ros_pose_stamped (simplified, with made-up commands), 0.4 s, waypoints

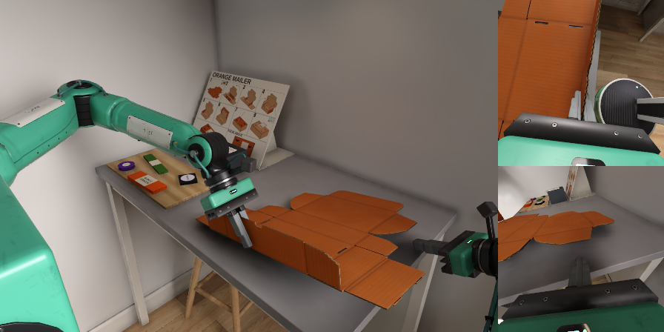R 808 -217 25, 14 91 -40, 99 -16 0, 0. L 509 24 73, 0 -58 -82, -100 2 -1, 3. Base. Camera 122 -395 525, 62 65 -44, 72 -69 -2
right_pose: {position: {x: 0.8082, y: -0.2171, z: 0.0246}, orientation: {x: -0.636, y: -0.542, z: -0.417, w: 0.358}}
right_gripper: {position: 0.0000}
left_pose: {position: {x: 0.5093, y: 0.0235, z: 0.0729}, orientation: {x: 0.668, y: -0.680, z: 0.214, w: 0.214}}
left_gripper: {position: 0.0027}
base: {forward: 0.0000, left: 0.0000, turn_left: 0.000}

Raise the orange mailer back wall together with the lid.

right_pose: {position: {x: 0.8087, y: -0.1438, z: 0.0300}, orientation: {x: -0.635, y: -0.542, z: -0.419, w: 0.356}}
left_pose: {position: {x: 0.5091, y: 0.0243, z: 0.0610}, orientation: {x: 0.672, y: -0.684, z: 0.201, w: 0.203}}
left_gripper: {position: 0.0003}
